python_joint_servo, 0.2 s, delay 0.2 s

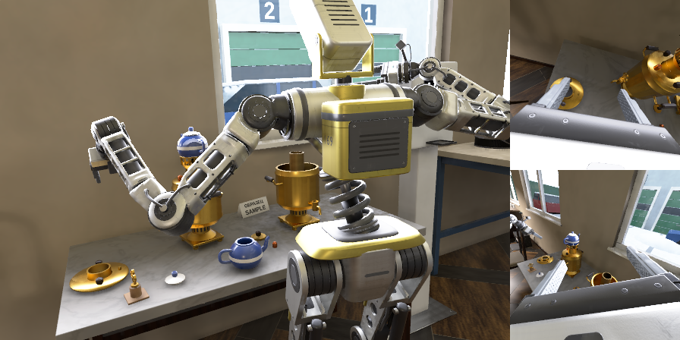R joints -28 71 67 144 -57 40 -32, 319 -192 586, 60 80 -7, 76 -54 37, 110. L joints -22 43 70 108 -113 88 -15, 304 606 344, 71 12 -70, 21 -98 5, 88. Torso joints 450. Base. Camera -772 396 565, 96 -19 -22, -21 -98 -6
right.servo_j([-0.487, 1.237, 1.163, 2.505, -0.990, 0.698, -0.552])
right.gripper.move(0.110)
left.servo_j([-0.376, 0.751, 1.214, 1.890, -1.974, 1.543, -0.264])
left.gripper.move(0.088)
torso.move(0.450)
base.move(0.000, 0.000, 0.000)

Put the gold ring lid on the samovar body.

left.servo_j([-0.391, 0.663, 1.062, 1.751, -2.151, 1.344, -0.301])
